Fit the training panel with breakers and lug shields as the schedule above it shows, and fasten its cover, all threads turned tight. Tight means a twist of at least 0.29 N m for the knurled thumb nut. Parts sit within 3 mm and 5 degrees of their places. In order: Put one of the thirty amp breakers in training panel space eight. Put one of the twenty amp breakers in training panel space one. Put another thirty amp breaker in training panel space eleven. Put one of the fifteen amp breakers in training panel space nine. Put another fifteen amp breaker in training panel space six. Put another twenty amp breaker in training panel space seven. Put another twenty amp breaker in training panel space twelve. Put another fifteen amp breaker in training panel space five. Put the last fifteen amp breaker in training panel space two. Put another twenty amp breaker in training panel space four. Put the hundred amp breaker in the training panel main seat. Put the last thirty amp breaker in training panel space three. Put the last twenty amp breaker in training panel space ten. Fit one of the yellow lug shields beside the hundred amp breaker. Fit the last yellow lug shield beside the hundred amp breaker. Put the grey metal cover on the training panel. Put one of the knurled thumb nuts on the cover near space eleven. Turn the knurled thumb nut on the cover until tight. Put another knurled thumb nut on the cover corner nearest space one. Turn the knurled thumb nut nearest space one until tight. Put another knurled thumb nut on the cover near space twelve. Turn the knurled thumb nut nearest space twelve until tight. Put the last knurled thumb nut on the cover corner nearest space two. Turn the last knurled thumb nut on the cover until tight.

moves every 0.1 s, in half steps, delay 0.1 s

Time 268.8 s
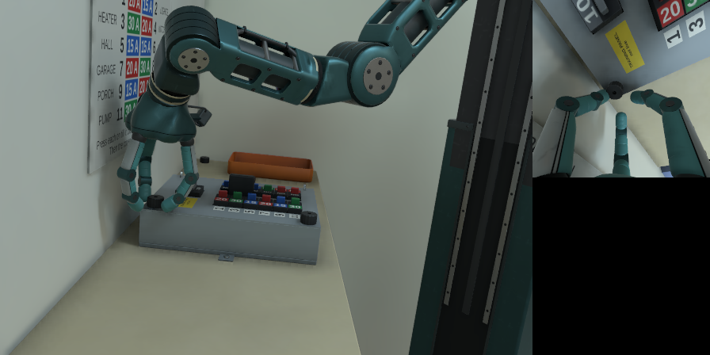C513 R467554440492600501546504411037t500469654i521512652m479512653e541506454

R485496533i501501500
R449500530t500501500
R436504534
R453504509m506496498
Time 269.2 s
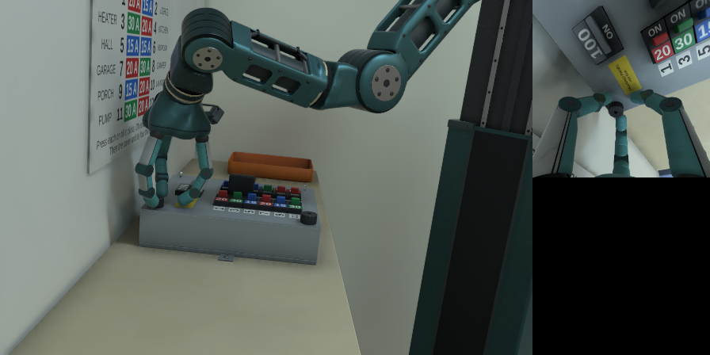C513 R465554446493600501546504411036t500476652i521512652m474515654e536503456

R481500470
R499496439m501500500
R502496422
R514500445i494497499
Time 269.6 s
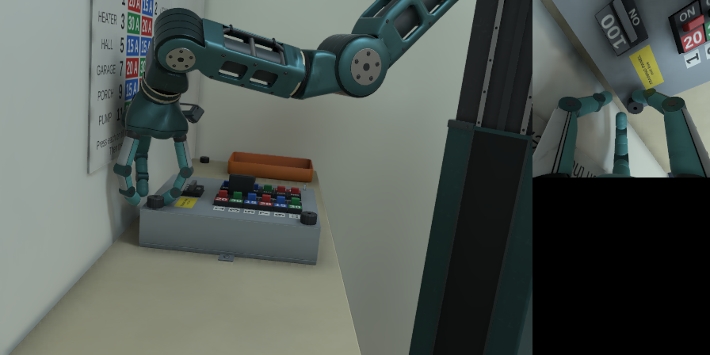C513 R462553441493600500546503411037t500476653i527516654m479512653e532498450

R536506494i495497499
R553504529i498499500
R563502542t500502499
R539502544i501500500
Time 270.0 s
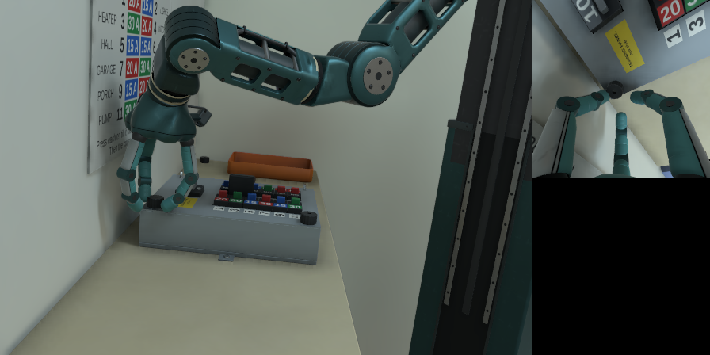C513 R467554439492600501546504411037t500469654i521512652m478512653e541506454

R485496533t500506498
R450500529t500501499
R436504534m503498499
R454504510t500499500m506496497
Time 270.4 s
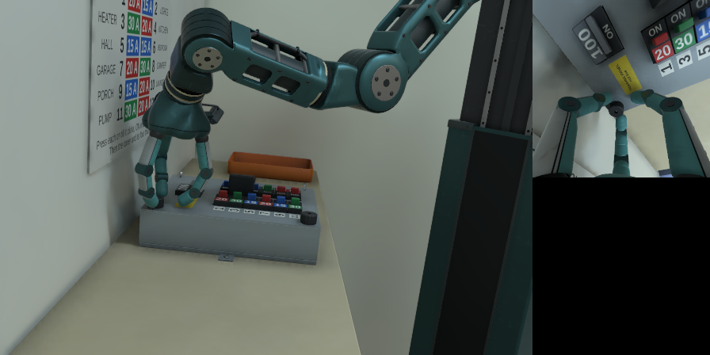C513 R465554446493600501546504411036t500476652i522512652m474515654e536503456

R482500468m503498498
R499496439t500500501m501500500
R502498422
R514500445i494496499
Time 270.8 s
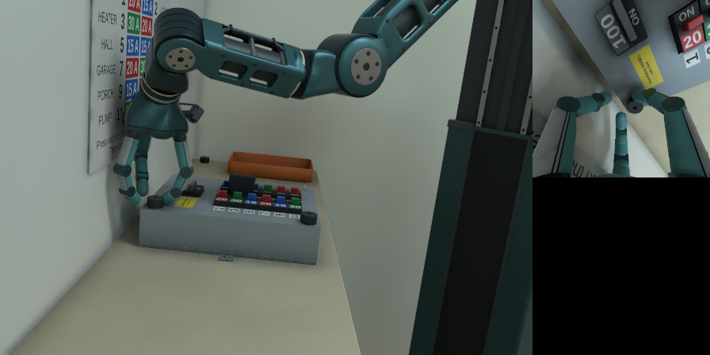C513 R462553441493600500546503411037t500475652i527516654m479512652e532498450

R536506494
R553504529
R562502544t500502499
R539502544
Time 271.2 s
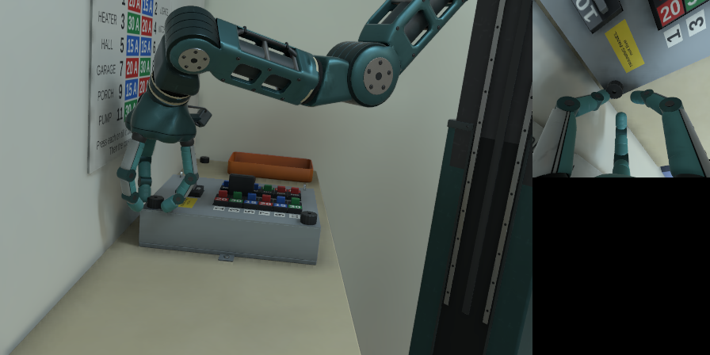C513 R467554439492600501546505411037t500469655i521512652m479512653e541506454

R487496534t500506498i502501501
R450500529t500501500i501501500
R436502534
R453504509m506496498
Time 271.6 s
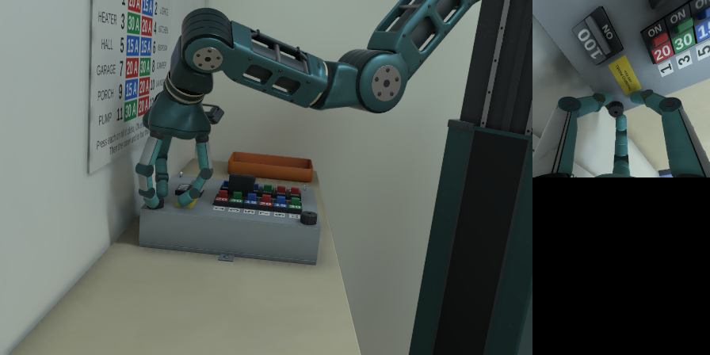C513 R465554446493600501546504411036t500476652i521512653m474515654e536503456

R481500470
R501498440
R500498421m500500499
R492500428m499500500
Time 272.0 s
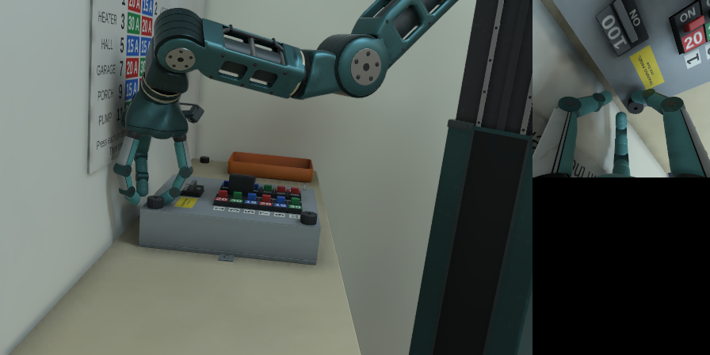C513 R462554443494600501545504411037t500475653i527516654m479512652e532498450

R492504467i495497499
Ri498499500
R500498512
R506496513
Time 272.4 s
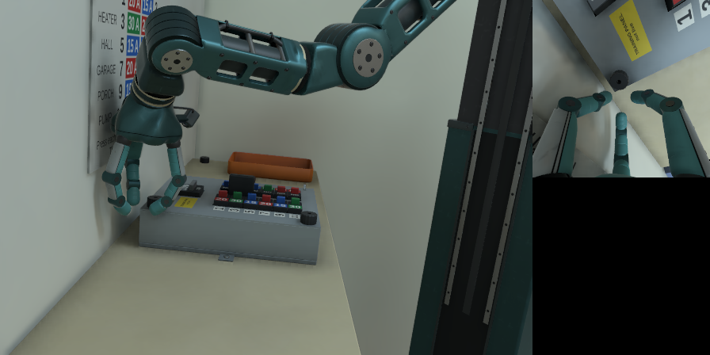C513 R460554434493600501546504411033t500475653i521512653m478512652e532496448

R525498513
R544502517
R554504523
R560504531
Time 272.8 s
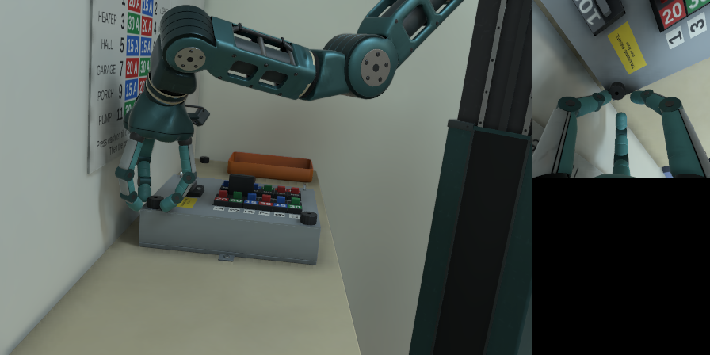C513 R465553438491600500546504411037t500470654i521512653m478512652e539504452

R526504527t500508497
R470498512501496498500t500507497
R458500501501462491500t500501499i501501500
R474504496502426485500
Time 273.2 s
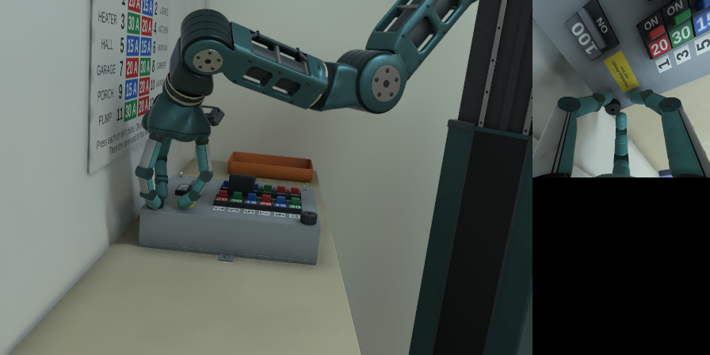C513 R466553442494600501550504413032t500477652i521512653m478512652e537503454

R491502499502438489500t500499501
Rt500499501
R505496503499496502500
hold
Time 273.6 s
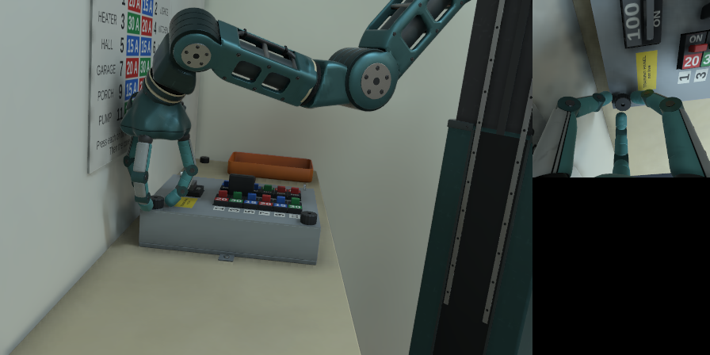C513 R465554442500600500576500435033t500475652i522512652m478512652e538505456

hold
hold
R498502499
Rt500505500i496497500m504498500
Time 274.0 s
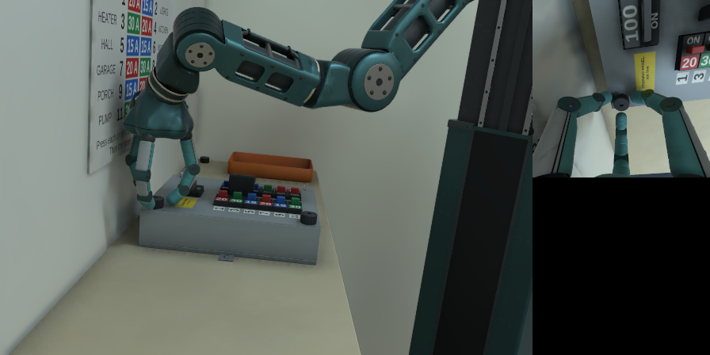C513 R464554442500600500576500435033t500475653i522512652m478512652e539505456

hold
Rt500505500i496497500m504497500
Rt500505500i495497500m504497500
Rt500505500m504497500
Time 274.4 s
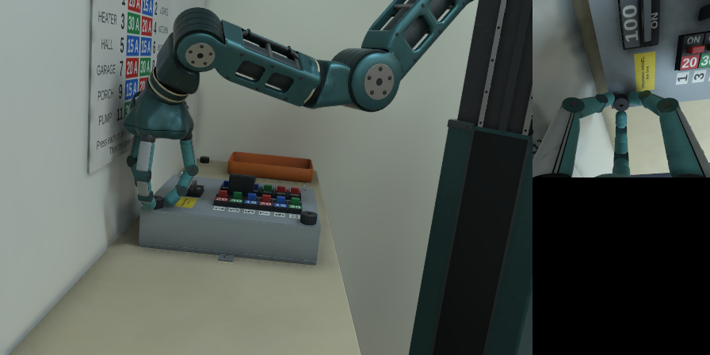C513 R465554442500600500576500435024t500480653i518510653m482510653e539505456

Rt500501500i499500500m504497500
Rt500506497i492495496m507496497
Rt500521488i474485482m525486483
Rt500529482i465480472m533481473
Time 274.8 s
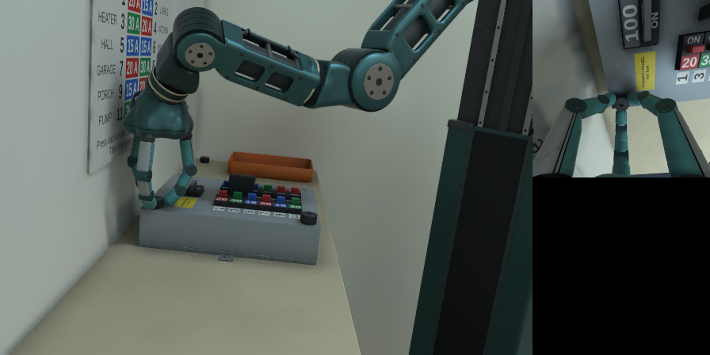C513 R465554442500600500576500435019t500483652i516509652m485508652e539505456

Ri466480474
R500498500500520500500m531482475
R500498500500560500500i467481475
R500498500500592500500t500529482i466480472m533481473
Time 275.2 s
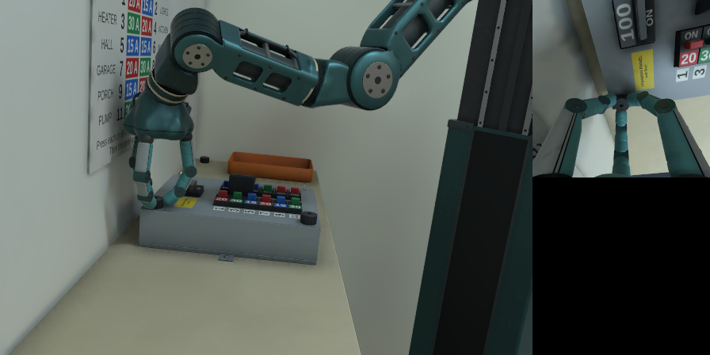C513 R465554442500600500561500421017t500484652i515509652m486508652e536502454

R500498500500604500500t500532479i462478467m536479468
R502498501500586500500t500534476i459476462m539477463
R503498499500546500500t500535474i457475458m540477460
Rt500534475m540477461
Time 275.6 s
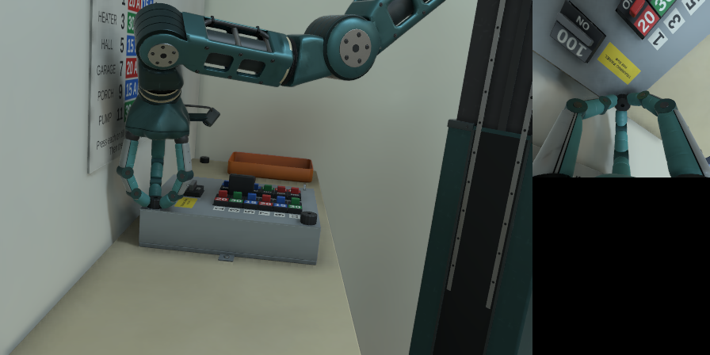C513 R464554442500600500509500400016t500485651i516509652m487508651e527493451

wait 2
Rt500520488i472484481m525486482
Rt500502499i497498499m503498499
Rt500499500i500500501m499500500
Rt500499500i501500500
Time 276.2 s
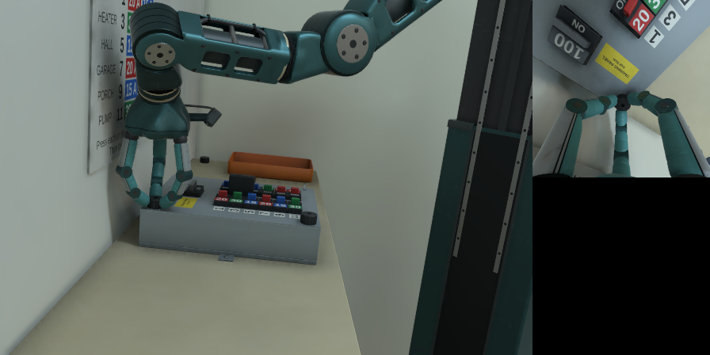C513 R464554442500600500508500400019t500484652i517510653m486508652e527492450

Rt500499499i501500499m499500499
Rt500499499i502501499m499501499
Rt500495500i504502500m495503500
Rt500494500i503502500m494504500
